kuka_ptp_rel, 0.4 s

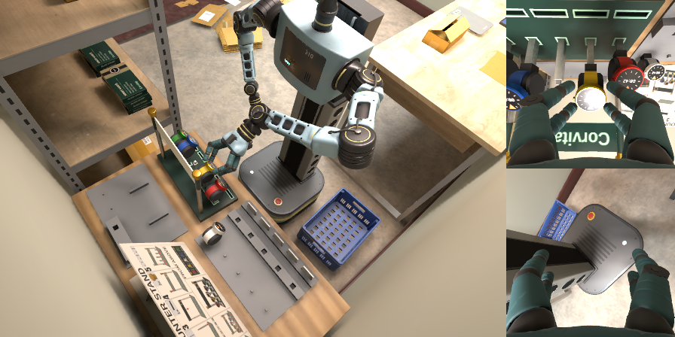R joints -23 52 -61 89 120 -8 7, 63 -168 562, 6 61 -79, 63 -64 -45, 112, tips 19 -66 131, 19 66 131, -19 66 131, -19 -66 131. L joints 103 39 -114 121 33 -69 9, 552 100 995, 81 -4 -59, 5 100 0, 42, tips 18 29 131, 19 -29 131, -19 -28 131, -19 28 131. Torso joints 696. Base. Camera 860 562 1880, -39 -36 -85, -78 62 9

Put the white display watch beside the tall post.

R: PTP_REL {A1 0.10, A2 0.04, A3 -0.15, A4 0.04, A5 -0.04, A6 0.08, A7 0.12}
L: PTP_REL {A1 3.73, A2 11.46, A3 -0.68, A4 7.10, A5 1.32, A6 1.28, A7 -4.80}
L: GRIP(40.9)
L: SET_index({index_x 0.0, index_y 1.4, index_z -0.7})
